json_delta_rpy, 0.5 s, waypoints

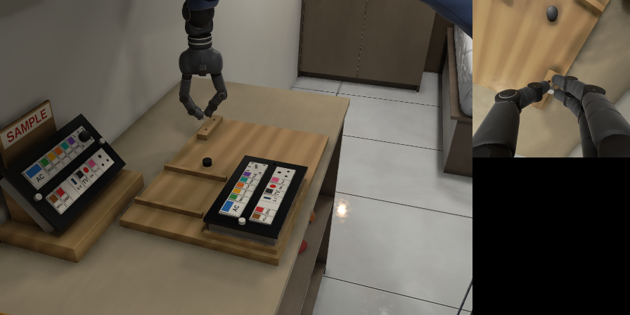R 892 -254 107, 0 1 -100, 97 24 0, 4, tips 0 -14 177, 15 10 177, -15 15 179. Base. Camera 586 877 697, 16 -83 -54, -98 -18 -1

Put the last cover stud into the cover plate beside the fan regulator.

{"arm": {"position": {"x": -26.7, "y": 20.9, "z": 6.7}, "rotation": {"roll": 1.7, "pitch": -1.0, "yaw": 24.7}, "grip": 0.00, "thumb": {"thumb_x": 0.0, "thumb_y": 2.4, "thumb_z": -0.9}, "index": {"index_x": 0.0, "index_y": 1.1, "index_z": 1.0}, "middle": {"middle_x": 0.0, "middle_y": -3.4, "middle_z": -1.2}}}
